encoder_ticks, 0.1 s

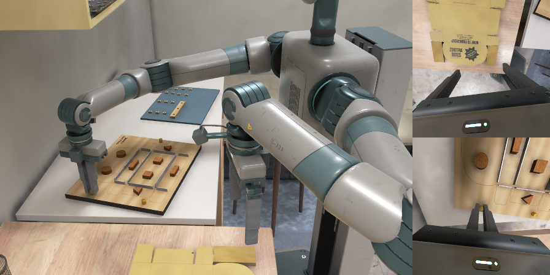R joints 81 8 -80 62 78 -93 -12, 730 -21 40, 0 0 -100, -90 43 0, 12. L joints 107 78 -84 141 110 -101 66, 354 366 207, 0 0 -100, 0 -100 0, 128. Torso joints 699. Base. Camera 516 980 761, -12 -86 -50, -99 16 -3
2968,2143,1134,2749,2936,994,1907,12,3265,2932,1089,3656,3297,903,2796,128,699,0,0,2048

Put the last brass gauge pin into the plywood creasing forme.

2956,2140,1130,2738,2928,1005,1900,0,3264,2931,1089,3653,3296,903,2795,128,699,0,0,2048
